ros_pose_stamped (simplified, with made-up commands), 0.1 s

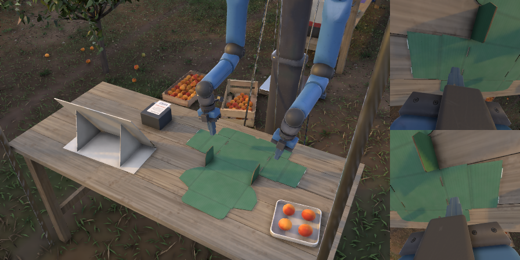R 400 -163 80, 1 20 -98, -3 -98 -20, 0. L 411 161 80, -1 -20 -98, -3 -98 20, 0. Base. Camera 1562 484 1120, -67 -43 -61, -52 85 -3
right_pose: {position: {x: 0.4000, y: -0.1629, z: 0.0798}, orientation: {x: -0.995, y: 0.016, z: -0.004, w: 0.099}}
right_gripper: {position: 0.0000}
left_pose: {position: {x: 0.4115, y: 0.1609, z: 0.0795}, orientation: {x: 0.995, y: -0.017, z: -0.003, w: 0.101}}
left_gripper: {position: 0.0000}
base: {forward: 0.0000, left: 0.0000, turn_left: 0.000}

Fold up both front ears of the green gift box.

right_pose: {position: {x: 0.3536, y: -0.1803, z: 0.0620}, orientation: {x: -0.998, y: 0.016, z: -0.001, w: 0.062}}
right_gripper: {position: 0.0003}
left_pose: {position: {x: 0.3658, y: 0.1816, z: 0.0617}, orientation: {x: 0.998, y: -0.017, z: -0.004, w: 0.067}}
